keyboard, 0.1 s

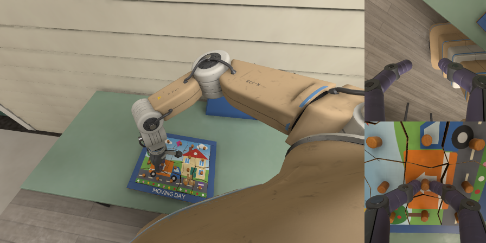R -85 592 236, 0 100 0, -22 0 -98, 9, tips 0 -13 146, 0 12 147. L -401 301 29, 1 100 0, 87 -1 48, 35, tips 0 26 146, 0 -26 146. Base. Head -31 52. Camera 627, 0 78 62, 100 0 0

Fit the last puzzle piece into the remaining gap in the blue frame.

R> z7 thumb 0 -2 0 index 0 2 0
